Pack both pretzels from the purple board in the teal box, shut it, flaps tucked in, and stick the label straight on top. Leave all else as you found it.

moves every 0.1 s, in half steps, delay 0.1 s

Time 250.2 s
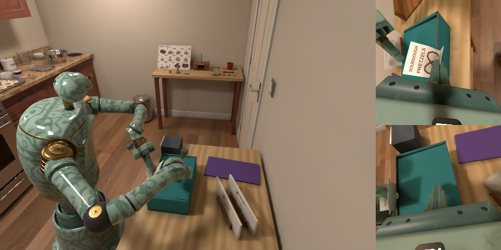C532 R489680435508574566599501487000e428650353 L453687444542570442429565527000e420653547

hold
hold
R501498498 L498502499501498503500
hold
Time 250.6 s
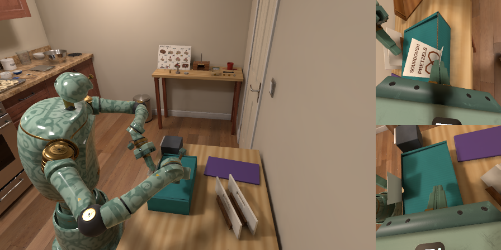C532 R488678432509574567599500487000e426649351 L453687444541570442428564527000e420653547

R500498496 L498498499
R497494480 L498486499
R492492463 L500470500500498500500
R491490456 L503456499495496496500
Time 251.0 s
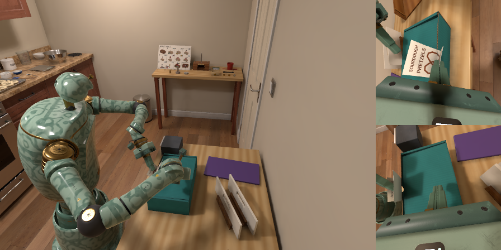C532 R488677429509574567599500487000e424648349 L454685444541571443428564527000e421651546

R491490454 L505448498492492493500
R491490454 L506446500493490491500
R493490457 L506446500493488491500
R495494473 L503464499494492493500
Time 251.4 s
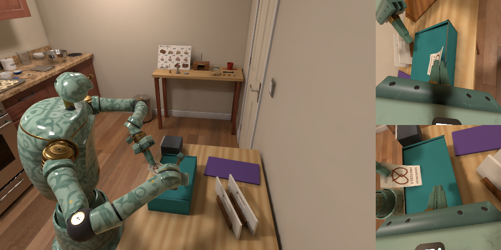C532 R486675419509574567599500487000e419646345 L455674443548566442430568519000e421647547

R497498490
hold
hold
L511476498494500498500
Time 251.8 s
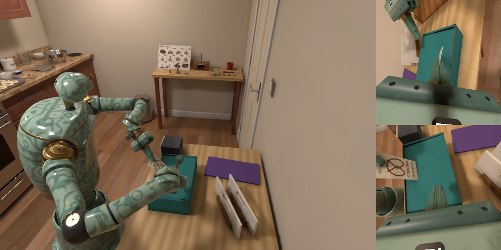C532 R486675417509574567599500487000e419646344 L455671443551564442431570516000e421646547

L529454496491500497500
L551460493491500497500
L567478493491502497500
L575492494492502497500
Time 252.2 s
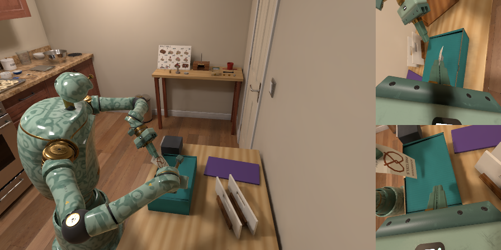C532 R486675417509574567599500487000e419646344 L463665442552559439432572512000e422646545

L577498494492500497500
L560512494
R499500502 L539524497496500499500
R504502518 L515532501
